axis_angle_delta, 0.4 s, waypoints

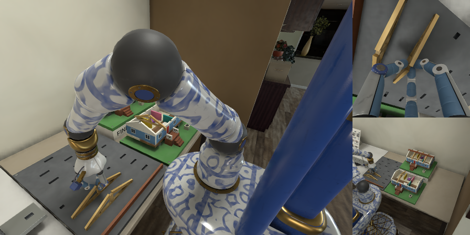R 421 217 45, 0 0 -100, 100 1 0, 9, tips 0 -16 147, 11 7 146, -7 5 148. Base. Camera 27 415 558, 38 -77 -51, -88 -48 7

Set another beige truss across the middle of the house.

position: 0.0 0.0 0.3; rotation: -0.08 0.20 -0.98 0.9; gripper: 0.0; thumb: 0.0 1.2 -0.7; index: -1.3 -0.8 -0.8; middle: 1.4 -0.9 -1.0
base: 0.0 0.0 0.0
